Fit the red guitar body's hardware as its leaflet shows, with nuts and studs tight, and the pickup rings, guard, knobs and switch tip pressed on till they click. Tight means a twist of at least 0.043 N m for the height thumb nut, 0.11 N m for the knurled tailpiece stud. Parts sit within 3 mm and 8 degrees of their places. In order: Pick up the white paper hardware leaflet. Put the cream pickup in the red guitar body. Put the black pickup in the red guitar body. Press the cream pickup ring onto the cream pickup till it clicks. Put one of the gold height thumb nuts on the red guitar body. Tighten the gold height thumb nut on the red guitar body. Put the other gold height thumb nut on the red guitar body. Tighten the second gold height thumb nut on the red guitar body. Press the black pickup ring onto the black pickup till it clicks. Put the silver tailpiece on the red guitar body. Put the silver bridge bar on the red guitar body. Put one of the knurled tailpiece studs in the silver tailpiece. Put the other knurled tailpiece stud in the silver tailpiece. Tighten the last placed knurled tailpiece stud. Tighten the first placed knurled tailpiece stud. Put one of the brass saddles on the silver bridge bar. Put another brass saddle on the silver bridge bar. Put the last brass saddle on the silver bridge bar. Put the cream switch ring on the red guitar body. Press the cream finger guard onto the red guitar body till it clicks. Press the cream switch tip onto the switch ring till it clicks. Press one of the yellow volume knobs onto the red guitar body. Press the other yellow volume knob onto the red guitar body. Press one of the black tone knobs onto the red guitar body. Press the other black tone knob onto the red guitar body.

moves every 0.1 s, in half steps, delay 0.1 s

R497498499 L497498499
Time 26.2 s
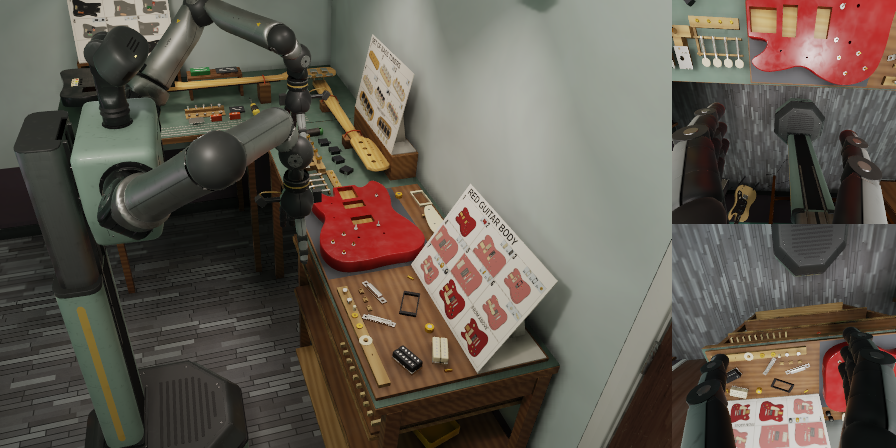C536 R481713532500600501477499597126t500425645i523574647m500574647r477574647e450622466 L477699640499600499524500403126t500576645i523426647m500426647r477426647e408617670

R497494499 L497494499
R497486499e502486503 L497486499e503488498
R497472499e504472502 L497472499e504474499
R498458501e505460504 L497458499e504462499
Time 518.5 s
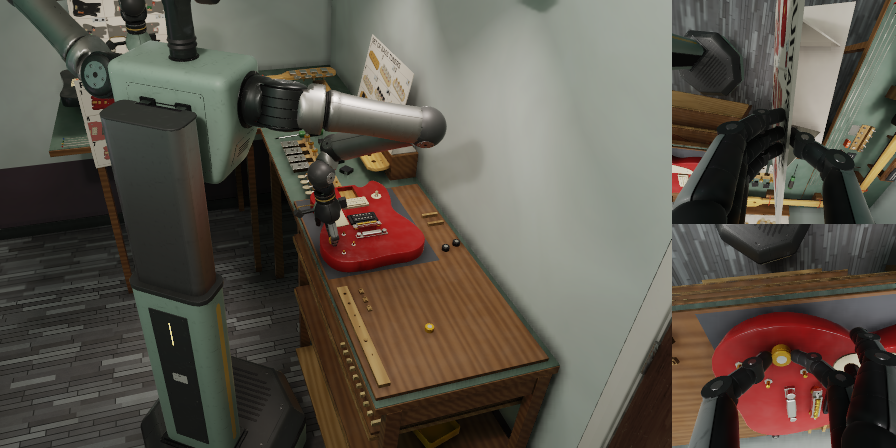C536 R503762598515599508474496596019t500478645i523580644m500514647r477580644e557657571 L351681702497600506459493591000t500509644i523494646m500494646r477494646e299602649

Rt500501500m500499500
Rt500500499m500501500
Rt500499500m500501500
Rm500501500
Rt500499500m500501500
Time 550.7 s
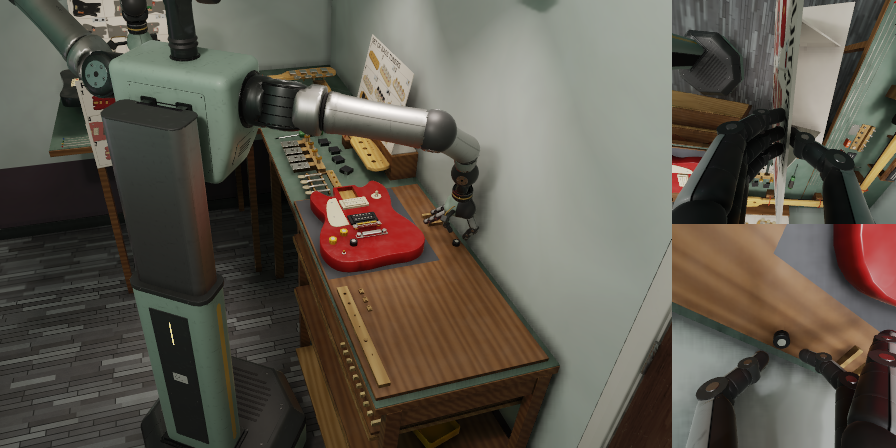C536 R601765611509599515422498562035t500473645i523600632m500525646r477602630e558650550 L351681703497600506459493591000t500509644i523494646m500494646r477494645e299601649

hold
hold
R500512500
R502524499
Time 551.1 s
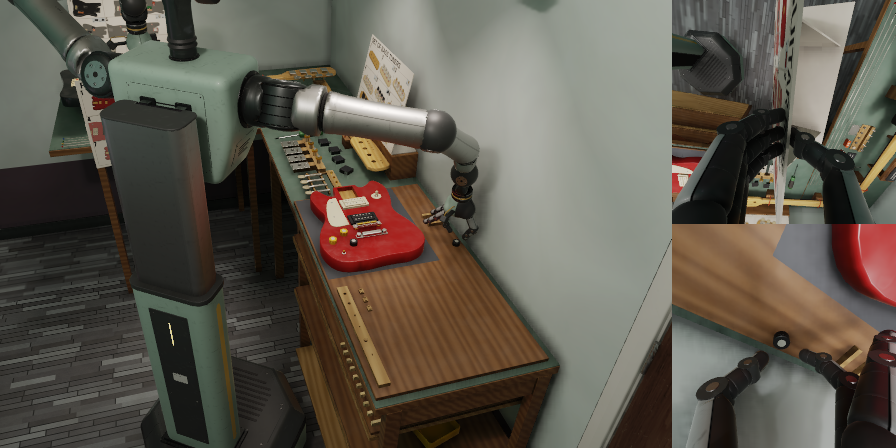C536 R600765610509598515422498563035t500473645i523600632m500525646r477602630e558649550 L351681702497600506459493591000t500509644i523494646m500494646r477494645e299601649

R499530498
R498528497
R498522497
R499514498
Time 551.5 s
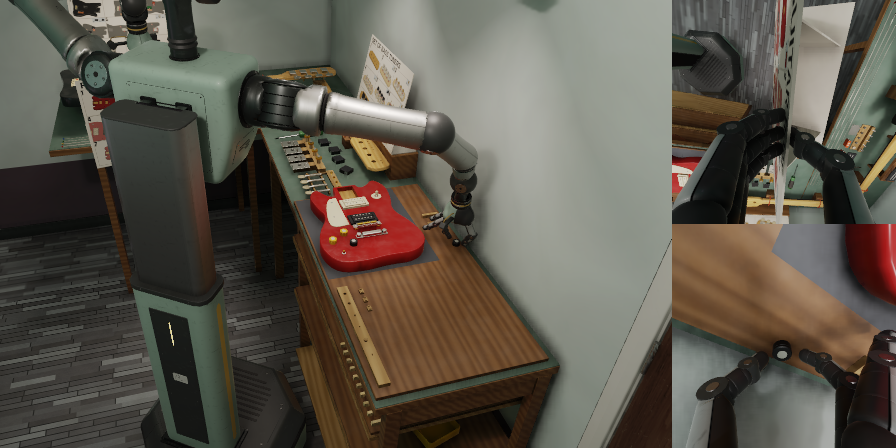C536 R600772610509598515422498563035t500473645i523600632m500525646r477602630e558652553 L351681703497600506459493591000t500509644i523494646m500494646r477494645e299601649

R499506498
hold
hold
Rt500501500i500503497m500499500
R497502499500500500500t500505500m500495500
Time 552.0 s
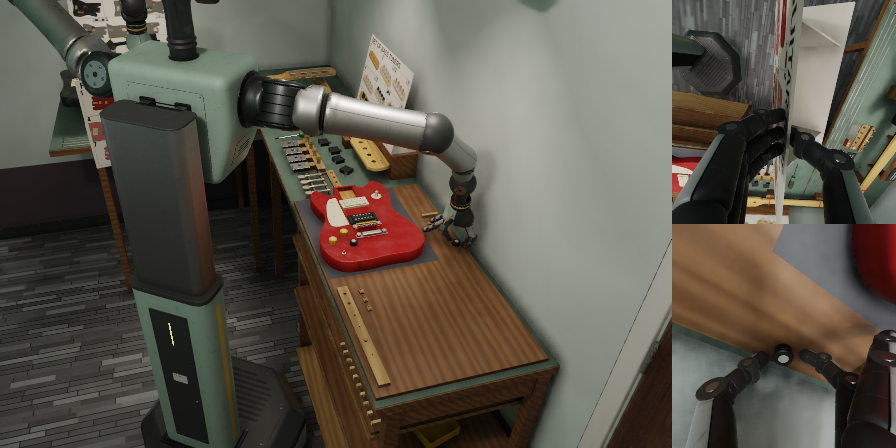C536 R601773610510598515422498563034t500473645i523600632m500525646r477602630e558653554 L351681702497600506459493591000t500509644i523494646m500494646r477494645e299601649

hold
Rm500495500
Rt500505500m500495500
Rt500505500m500495500
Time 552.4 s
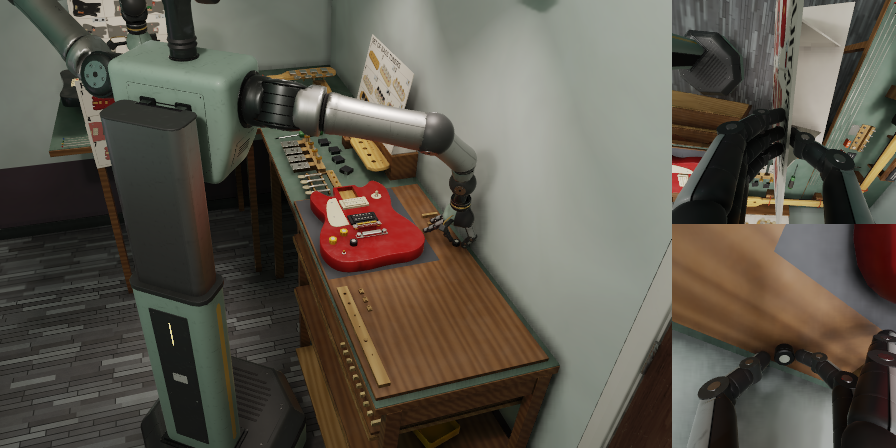C536 R601773610510598514422499563028t500475645i523599632m500520646r477602630e558653554 L351681702497600506459493591000t500509644i523494646m500494646r477494645e299601649

Rt500506500m500495500
Rm500495500
Rt500507499m500495500
Rt500504499i500503497m500497499
